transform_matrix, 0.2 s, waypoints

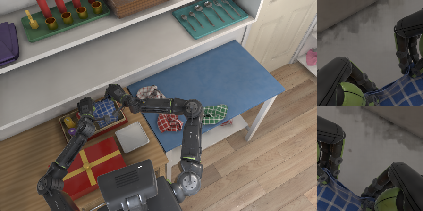R 676 -98 1046, 54 31 -78, 78 17 61, 0, tips 16 37 125, 22 50 126, 4 49 126, -12 47 121, -28 90 109. L 671 -10 1046, 57 -26 -78, -79 10 -61, 0, tips 15 -36 125, 22 -49 125, 4 -47 125, -13 -47 122, -27 -49 110. Base. Camera -196 -9 2206, 49 -22 -84, -46 -89 -4
right matrix: -0.322 0.777 0.541 0.676 0.936 0.173 0.307 -0.098 0.145 0.605 -0.783 1.046; gripper: 0.000; thumb: 0.016 0.037 0.125; index: 0.022 0.050 0.126; middle: 0.004 0.049 0.126; ring: -0.012 0.047 0.121; little: -0.028 0.090 0.109
left matrix: -0.241 -0.788 0.567 0.671 -0.959 0.104 -0.263 -0.010 0.149 -0.607 -0.781 1.046; gripper: 0.000; thumb: 0.015 -0.036 0.125; index: 0.022 -0.049 0.125; middle: 0.004 -0.047 0.125; ring: -0.013 -0.047 0.122; little: -0.027 -0.049 0.110
base: 0.000 0.000 0.000

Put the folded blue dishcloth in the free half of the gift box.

right matrix: -0.323 0.759 0.564 0.708 0.937 0.173 0.304 -0.097 0.133 0.627 -0.767 1.020; thumb: 0.016 0.054 0.119; index: 0.020 0.040 0.122; middle: 0.005 0.043 0.123; ring: -0.013 0.048 0.121
left matrix: -0.240 -0.772 0.589 0.703 -0.960 0.099 -0.262 -0.010 0.144 -0.628 -0.764 1.019; gripper: 0.001; thumb: 0.016 -0.055 0.119; index: 0.020 -0.040 0.122; middle: 0.004 -0.043 0.123
